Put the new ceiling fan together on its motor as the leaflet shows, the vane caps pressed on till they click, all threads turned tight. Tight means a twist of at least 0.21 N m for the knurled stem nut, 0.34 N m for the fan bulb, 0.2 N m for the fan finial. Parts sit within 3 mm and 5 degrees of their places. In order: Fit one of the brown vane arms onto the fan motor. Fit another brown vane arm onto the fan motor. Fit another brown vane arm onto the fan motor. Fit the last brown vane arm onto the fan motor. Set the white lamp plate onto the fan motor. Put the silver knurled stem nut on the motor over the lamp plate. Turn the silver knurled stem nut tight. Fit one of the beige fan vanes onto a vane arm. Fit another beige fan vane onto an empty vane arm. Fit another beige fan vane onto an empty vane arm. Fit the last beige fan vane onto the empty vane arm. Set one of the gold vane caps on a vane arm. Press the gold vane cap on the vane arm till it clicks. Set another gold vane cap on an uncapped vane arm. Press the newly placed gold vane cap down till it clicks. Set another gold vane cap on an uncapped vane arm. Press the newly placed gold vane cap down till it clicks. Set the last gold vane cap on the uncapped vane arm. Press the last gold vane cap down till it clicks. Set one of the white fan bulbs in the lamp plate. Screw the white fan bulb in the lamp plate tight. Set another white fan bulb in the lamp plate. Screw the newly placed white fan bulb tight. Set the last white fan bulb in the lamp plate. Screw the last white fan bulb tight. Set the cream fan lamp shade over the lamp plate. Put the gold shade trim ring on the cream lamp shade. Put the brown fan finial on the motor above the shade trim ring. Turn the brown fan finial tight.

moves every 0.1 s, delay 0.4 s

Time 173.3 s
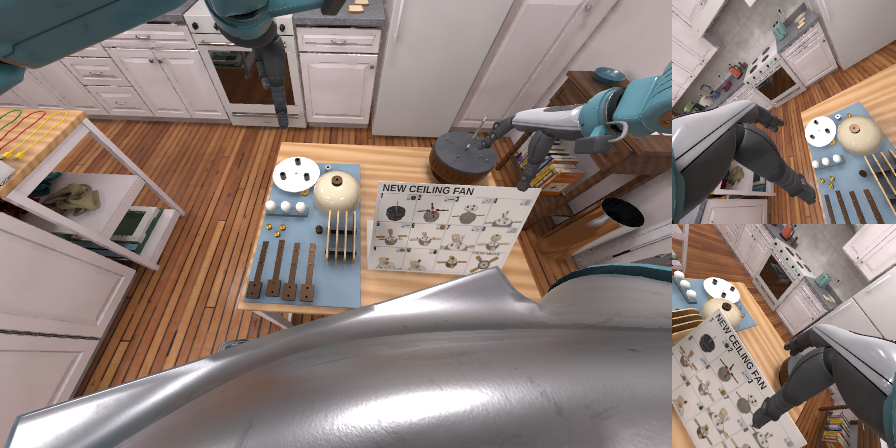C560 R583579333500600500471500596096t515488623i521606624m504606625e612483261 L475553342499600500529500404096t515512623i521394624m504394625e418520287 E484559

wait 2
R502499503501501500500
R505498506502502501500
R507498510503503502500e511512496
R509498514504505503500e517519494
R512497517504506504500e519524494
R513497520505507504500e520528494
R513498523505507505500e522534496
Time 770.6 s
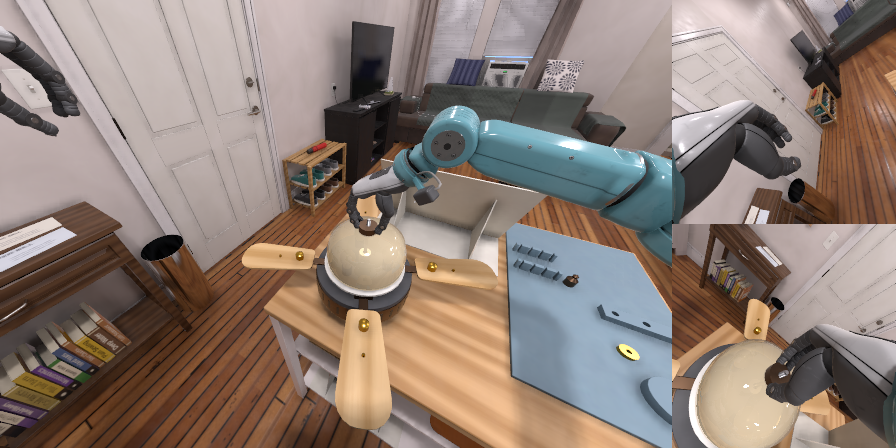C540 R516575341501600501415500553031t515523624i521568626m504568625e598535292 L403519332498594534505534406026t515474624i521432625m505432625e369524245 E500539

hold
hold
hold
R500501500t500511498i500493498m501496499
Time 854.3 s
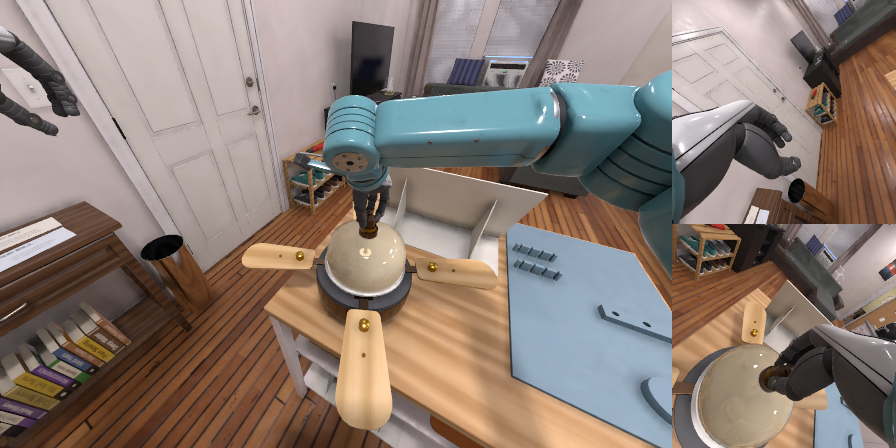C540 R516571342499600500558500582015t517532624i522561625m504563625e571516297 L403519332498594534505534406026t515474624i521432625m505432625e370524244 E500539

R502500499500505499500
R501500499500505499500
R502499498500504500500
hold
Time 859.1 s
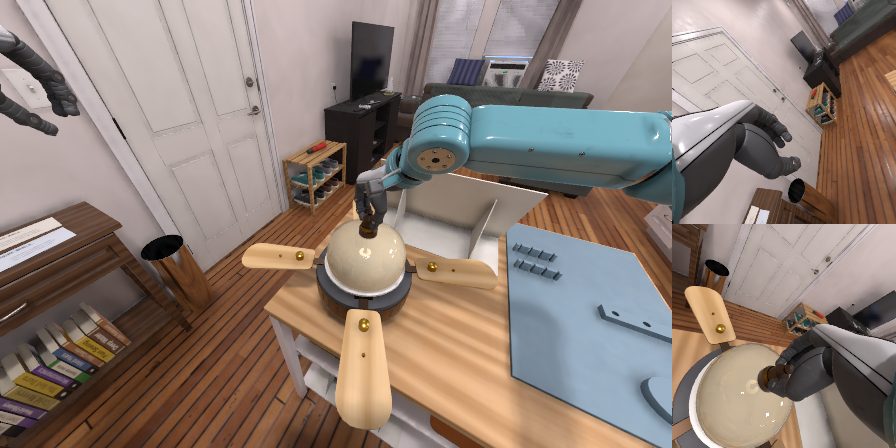C540 R517570341500600500460500592018t515530624i521563625m504562625e595523292 L403519332498594534505534406026t515474624i521432625m505432625e369524245 E500539

R500500500500507500500t503524491
R500500500500513500500t503525491i499485495
R500500500500516500500m500491496
R500500500500517500500t504527490i498484494m500490496e488492504
R500500500499515500500t504523491i498486495m500491496
R501500500500513500500t506526490i498485495m500489496
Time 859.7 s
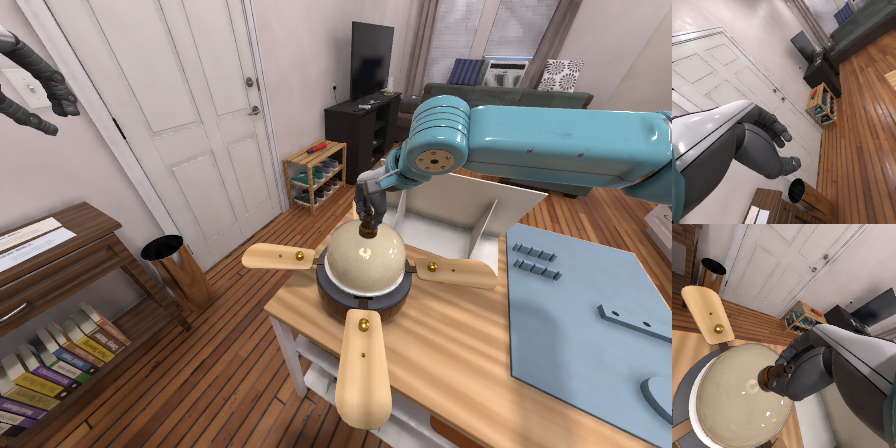C540 R517570341500600500466500594017t515531624i522563625m504562625e594522292 L403519332498594534505534406026t515474624i521432625m505432625e369524245 E500539

R501500500500512500500t508529488i499483494m501488495
R502500500500512500500t509530487i499482493m501487494
R502500501500509499500
R501500500500506499500
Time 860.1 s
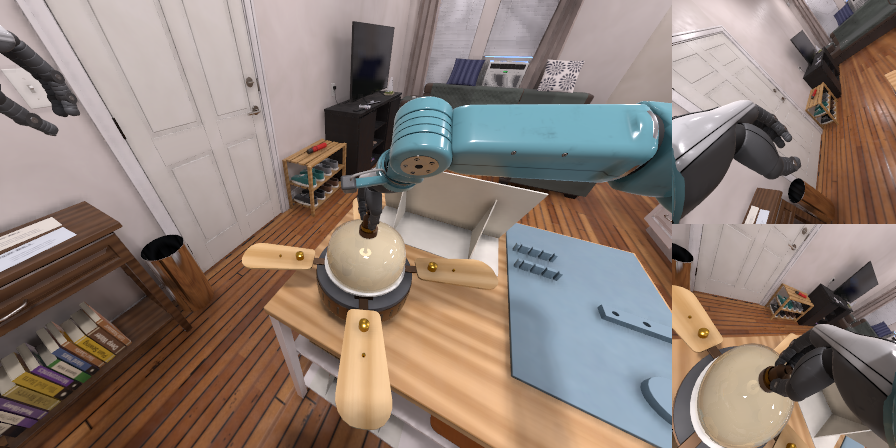C540 R516570341499600500488500599017t512531624i521562625m504564625e590520294 L403519332498594534505534406026t515474624i521432625m505432625e370524245 E500539

R501500500499505500500
R502500501499504500500
R502500501500504500500t511529488
R502500500500504500500
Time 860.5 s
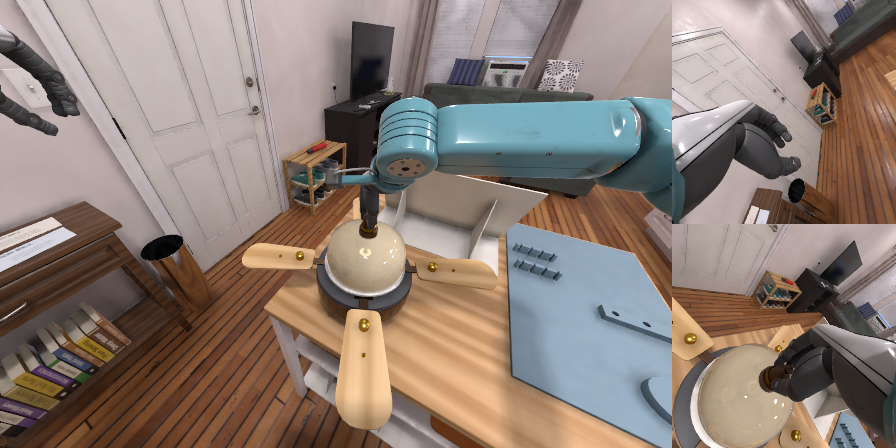C540 R516570341500600500502500600016t511532623i523561625m504563625e587519295 L403519332498594534505534406026t515474624i521432625m505432625e370524245 E500539

R502500500500504500500
R502500500499505500500t512530487
R502500500499505500500
R502500500500505500500t513530487
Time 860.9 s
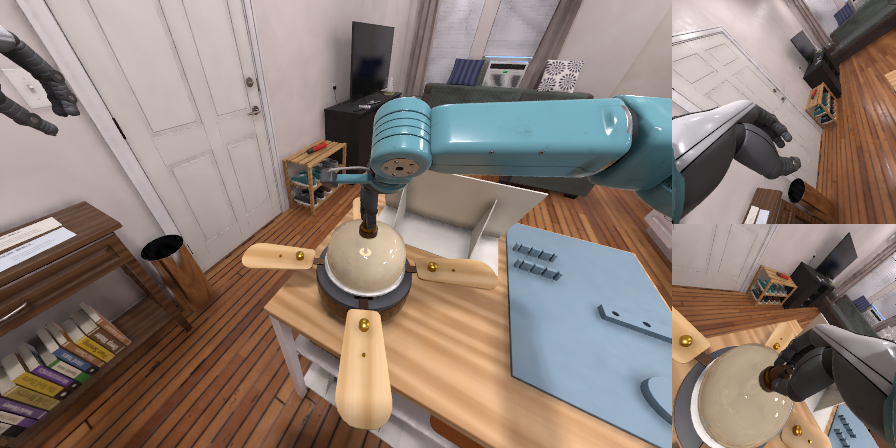C540 R516570341499600500508500600015t511532623i523561625m504563625e585519295 L403519332498594534505534406026t515474624i521432625m505432625e370524245 E500539

R502500500500504499500
R502500500500504499500
hold
Rt513530487m500487494
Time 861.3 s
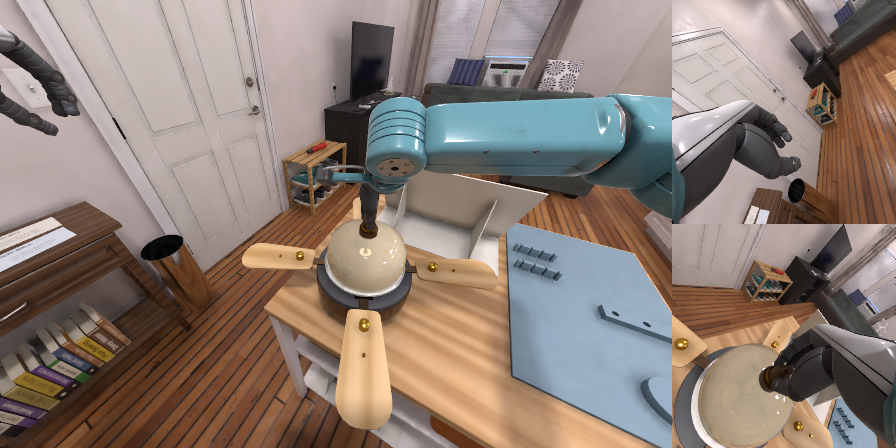C540 R516570341499600500513500599015t511532623i523561625m504563625e584518295 L403519332498594534505534406026t515474624i521432625m505432625e370524245 E500539

R502500500499501500500
hold
hold
hold
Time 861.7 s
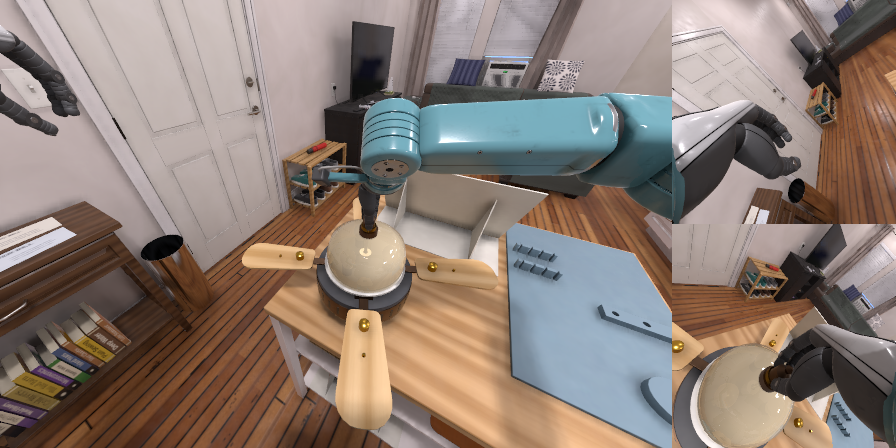C540 R516570341500600500517500599015t512532623i523561625m504563625e583518296 L403519332498594534505534406026t515474624i521432625m505432625e370524245 E500539

hold
R500500500500500500500t512530487i497482493
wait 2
R501500500
R501500500500500500500t507519493i498489496m501492497
R502500500500497500500t501503499i500498499m500499499
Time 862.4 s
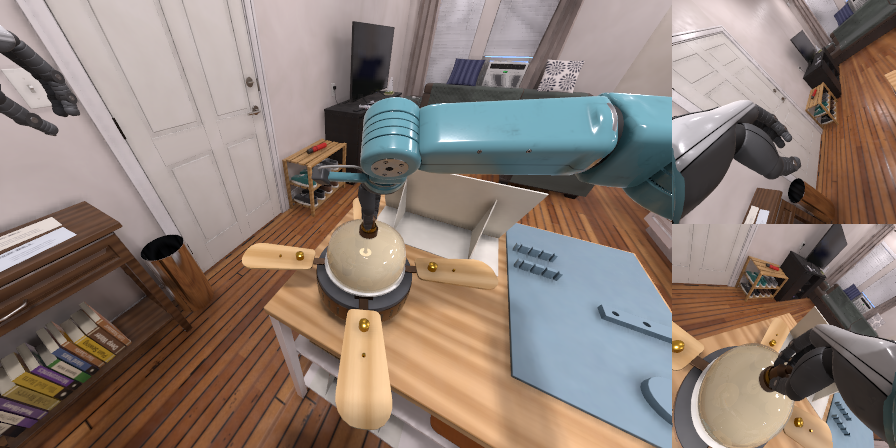C540 R516570341500600500517500599015t515532624i522561625m503563625e583518296 L403519332498594534505534406026t515474624i521432625m505432625e370524245 E500539

R502500500500493500500t499499500i500501500m500501500
R502500500500492500500t499499500i500501500m500502500
R502500500500493500500t500499500i500502500m500502500
R501500500499496500500t500498500i500502500m500503500
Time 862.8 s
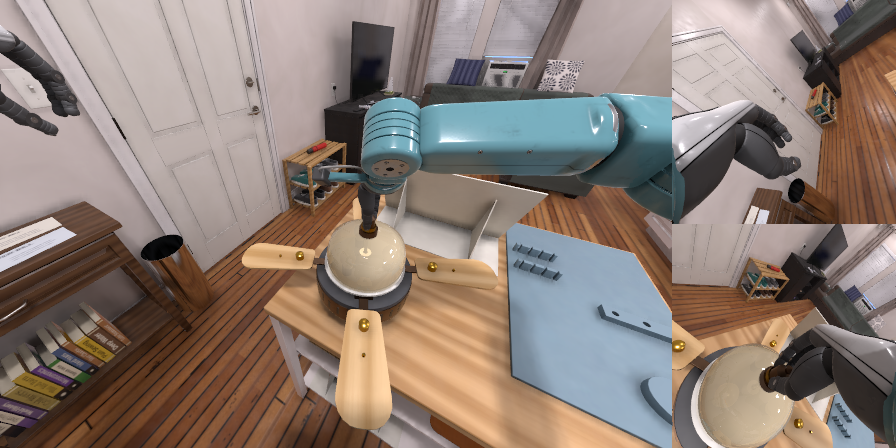C540 R516570341500600500514500599016t516531624i522562625m503563625e584519295 L403519332498594534505534406026t515474624i521432625m505432625e370524245 E500539

R501497500499500500500t500492500i499507500m500507500
R500491500500504500500t500485500i499515500m501512500
R503483499501507500500t500483500i498520499m501516500
R512475498502509500500t500482500i499519500m501518500
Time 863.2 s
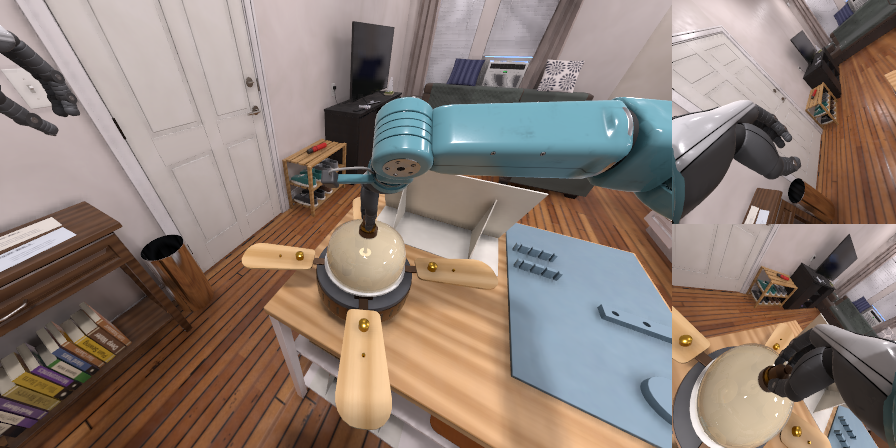C540 R517570341500600500505500600021t515529624i523565625m503566625e586519295 L403519332498594534505534406026t515474624i521432625m505432625e369524245 E500539

R525470498503507500500t500483500i500517500m500518500
R541470496505502499500t500485500i500512500m500514500e533487479
R552470494506499499500i500507500e545491471
R556469493507498499500e549497466
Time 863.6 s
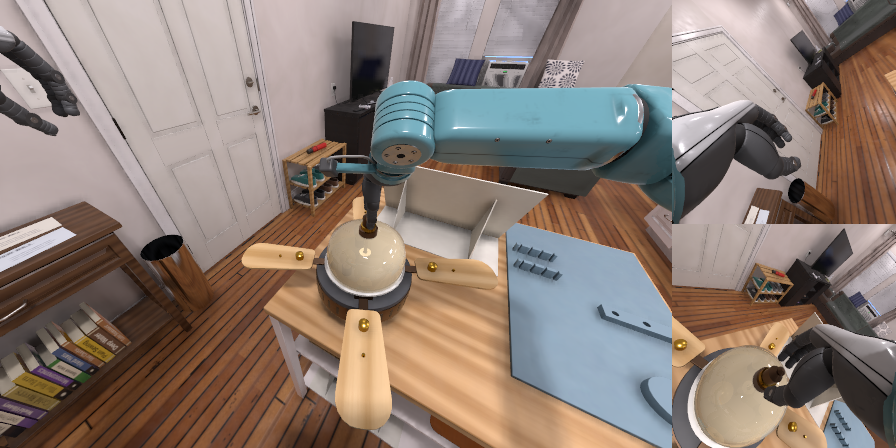C540 R519564341499600501514499599056t515512624i521584625m504582625e587516294 L403519332498594534505534406026t515474624i521432625m505432625e370524245 E500539

R557469494507497499500t500499500e546502464
R556469494507497498500
R556470493507497498500
R557470494507497499500
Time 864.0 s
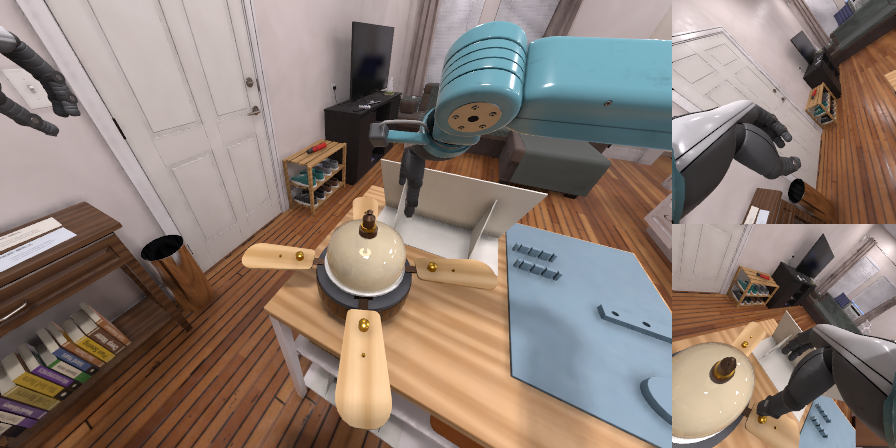C540 R539551339500600510515490598083t515498624i521596625m504595625e603513283 L403519332498594534505534406026t515474624i521432625m505432625e369524245 E500539

R557470494507497499500
R556470494507498499500
R555470494506498499500e519510466
R553471494506497499500
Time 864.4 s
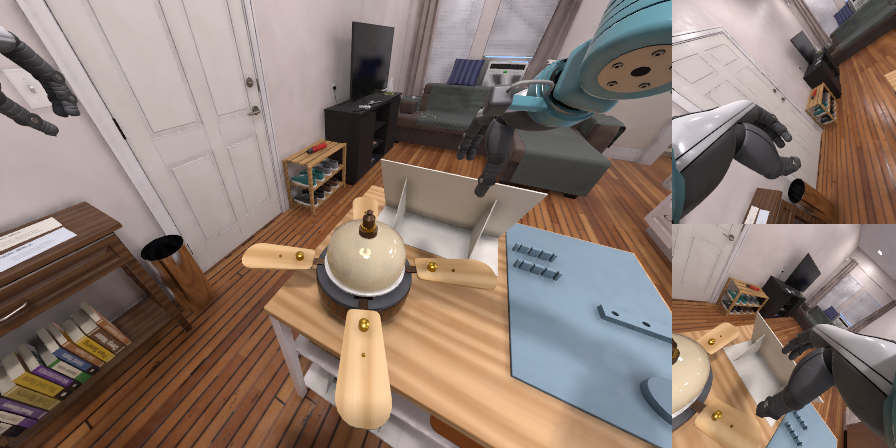C540 R563538337501598521510479597083t515498624i521596625m504596625e621517266 L403519332498594534505534406026t515474624i521432625m505432625e369524245 E500539

R546475495506498499500
R533482496504499499500
R520489498502499499500
R509495500
